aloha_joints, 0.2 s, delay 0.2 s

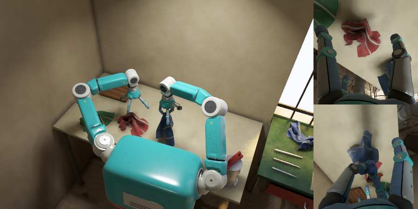R joints 136 20 -101 74 -43 78 139, 408 66 258, 0 -1 -100, -36 93 -1, 0, tips 0 -1 122, 75 0 122, 0 11 121, -75 0 122. L joints 98 73 -79 101 -73 90 43, 471 297 194, 0 -1 -100, 100 -10 0, 126, tips 0 73 123, 92 0 112, 0 -73 123, -96 0 108. Torso joints 333. Base. Camera -667 -269 1460, 66 24 -71, 35 -94 0
[1.705, 1.275, -1.375, 1.767, -1.277, 1.578, 0.757, 1.00, 0.000, 0.073, 0.123, 0.092, 0.000, 0.112, 0.000, -0.073, 0.123, -0.096, 0.000, 0.108, 2.367, 0.349, -1.759, 1.299, -0.744, 1.369, 2.421, 0.00, 0.000, -0.001, 0.122, 0.075, 0.000, 0.122, 0.000, 0.011, 0.121, -0.075, 0.000, 0.122, 0.333, 0.000, 0.000, 0.000]

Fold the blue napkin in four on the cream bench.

[1.735, 1.295, -1.375, 1.737, -1.259, 1.619, 0.889, 1.00, 0.000, 0.073, 0.123, 0.096, 0.000, 0.108, 0.000, -0.073, 0.123, -0.096, 0.000, 0.108, 2.407, 0.309, -1.716, 1.100, -0.706, 1.532, 2.332, 0.00, 0.000, 0.019, 0.106, 0.075, 0.000, 0.122, 0.000, -0.017, 0.101, -0.075, 0.000, 0.122, 0.333, 0.000, 0.000, 0.000]
